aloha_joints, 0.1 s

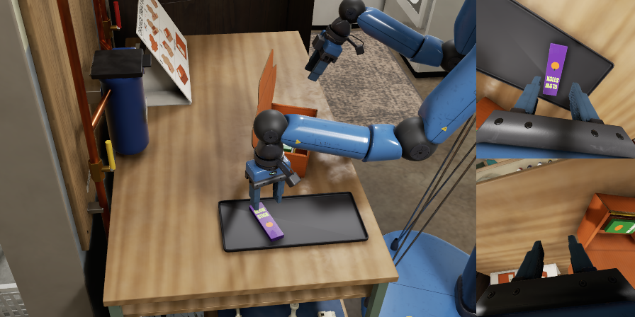R joints 4 2 111 9 -89 -21, 524 -209 923, 40 13 -91, -33 94 -1, 44. L joints 13 20 80 0 -101 -63, 548 321 869, 0 0 -100, 77 64 0, 51. Torso joints 734. Base. Camera 379 1279 1822, 19 -74 -65, -97 -26 1
[0.223, 0.356, 1.398, 0.000, -1.755, -1.099, 0.54, 0.063, 0.029, 1.938, 0.156, -1.556, -0.373, 0.46, 0.734, 0.000, 0.000, 0.000]

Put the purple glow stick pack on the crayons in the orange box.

[0.221, 0.354, 1.375, 0.000, -1.730, -1.098, 0.51, 0.062, 0.030, 1.938, 0.156, -1.556, -0.373, 0.46, 0.734, 0.000, 0.000, 0.000]
